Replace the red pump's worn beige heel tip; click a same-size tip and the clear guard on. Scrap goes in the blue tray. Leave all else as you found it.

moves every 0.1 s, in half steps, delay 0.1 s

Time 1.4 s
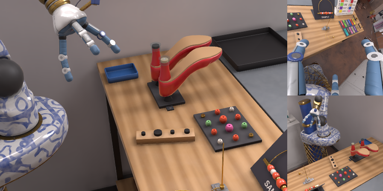C533 R460625490550571451438490423142t500418647i571541647m429541647e356582557

hold
R504500507504500499500t500506500i495497500m505497500
R512502520508502498500t500512500i490494500m510494500
R519504533514502497500t500511500i490494500m510494500
R525504544522502498500t500509499i491495499m509495499
R529506551530504496500t500506500i491495500m509495500e516488489
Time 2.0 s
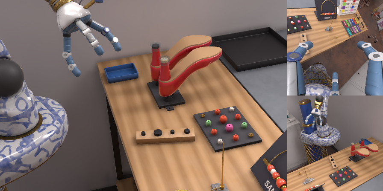C533 R463626495550574455436497423123t500430647i560535647m440535647e356581556

R532506555533504493500t500505500i490495500m510495500e522490496
R532506555535504493500t500506500i490494500m510494500e521490492
R531506553536504495500t500507500i490494500m510494500
R531508551536504495500t500508500i490494500m510494500
R529508551537504492500t500508500i490494500m510494500
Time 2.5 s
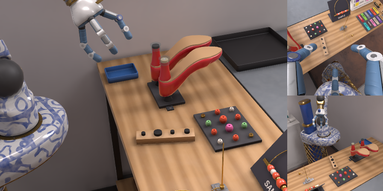C533 R471628510553582477433523429094t500440647i545526647m455526647e361578553

R529508551537504492500t500508500i490494500m510494500
R529508551535504493500t500508500i490494500m510494500
R531512553536504495500t500508500i491495500m509495500
R532512557536504495500t500511500i495497500m505497500
R537514564532504496500t500512500i496498500m504498500
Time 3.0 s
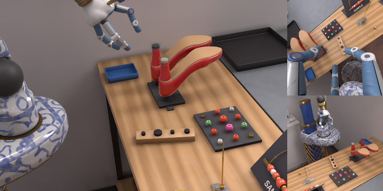C533 R480631525557582501432548444063t500453647i531518647m469518647e365575547

R542520575527504501500t500512500
R545524581515504511500t500513496i482490493m518490493
R547526582501502526500t500502500i499500500m501500500
R547528580495500534500t500500501
R543528573493498534500
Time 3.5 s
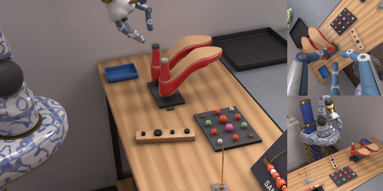C533 R491637545547588510424546453040t500468646i522513645m477513645e378571540

R532518555495500526500i504502501
R523512534497500517500e581506447
R515512525498500513500m499500500e558508482
R513514524498500513500e543508510
R513514522498500511500e537510519
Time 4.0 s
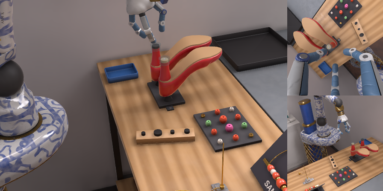C533 R498642557528596507417528451049t500467647i528517647m472516647e403571525

R513514524496500511500e539510521
R519530535496500519500e564520534
R528550549493500528500e592536551
R528566547494498530500e592544553
R520570531495500526500
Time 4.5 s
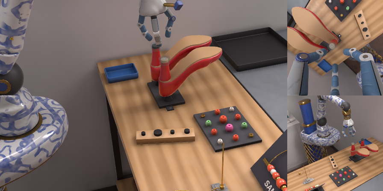C533 R503651566510600502414509451049t500468647i528517647m472516647e419576533

R509556514497500515500
R503540505
R498520500
R500508498500500500500
hold
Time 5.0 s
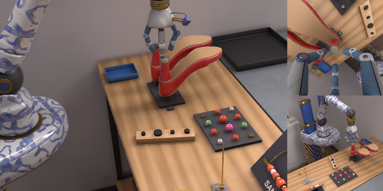C533 R504663569500600500413500450049t500468647i528517647m472516647e431582539

hold
R504508499t500502500i498499500m502499500
R506520499t500505498i494497498m506497498
R505530497t500501500i499499500m502499500
R504534497
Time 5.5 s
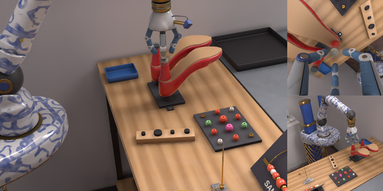C533 R505666569500600500413500450042t500471646i525515646m475515646e432583539

R502530500
R502520502
R500508500
hold
R500500500
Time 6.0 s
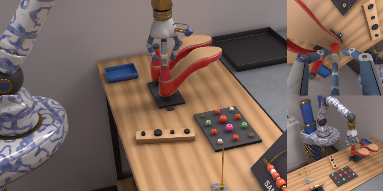C533 R506671569500600500413500450045t500469647i527515647m474515647e434584540

hold
Rt500503500i497498500m503498500
Rt500509500i492496500m507496500
Rt500512500i489494500m510494500
Rt500508497i490494496m510494496
Rt500517491i479487487m523487487
Rt500526485i470482478m532481477
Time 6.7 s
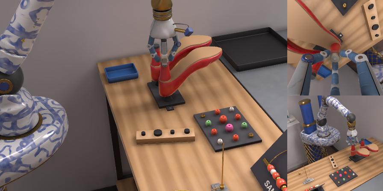C533 R506671569500600500413500450029t500477647i519511647m480512647e434584540

R500496500t500521489i475486484m527484482
R500490500m526484483
R500482500i476487485
R500480500
R500478498
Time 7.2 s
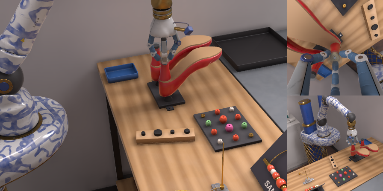C533 R506670569500600500413500450027t500478645i518510645m482512646e433584540

R497472496
R496468491m525482483
R494472471
R489484447
R483510428
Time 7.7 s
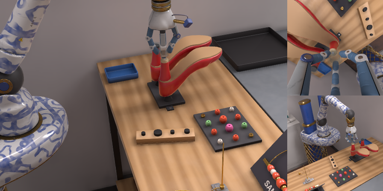C533 R505663566500600500413500450026t500478645i518510645m482512646e430582538

R482534420
R485560426
R488578439m525481483
R491590455t500523488i473485482m528479479
R493596467t500526486i470483479m531477476
